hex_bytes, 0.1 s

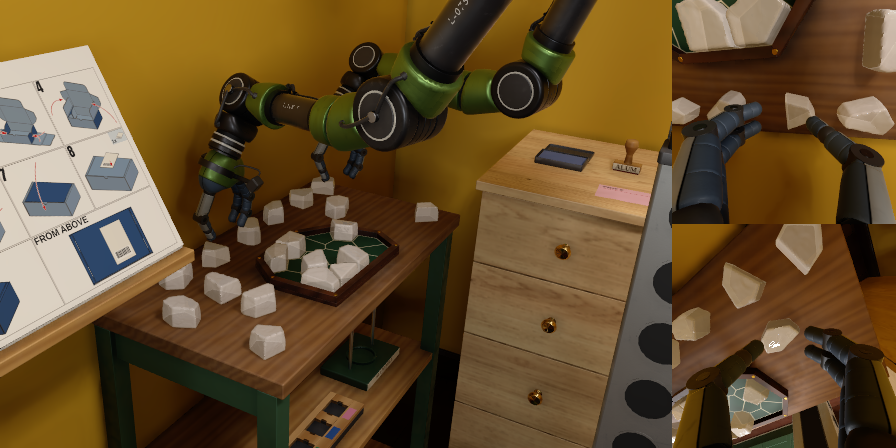R 26 553 1476, 0 100 0, 84 0 55, 45, tips 0 -31 146, 12 30 147, -12 30 147. L -181 564 1210, -1 98 17, -60 14 -79, 49, tips 0 33 145, 12 -32 147, -12 -33 147. Base. Camera 641, 2 42 91, 100 -4 0

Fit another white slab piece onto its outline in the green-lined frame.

800800800800800800A498008008008008008008008008007EB81281D7FE7B77B59C7800800800800800800800800800800800800
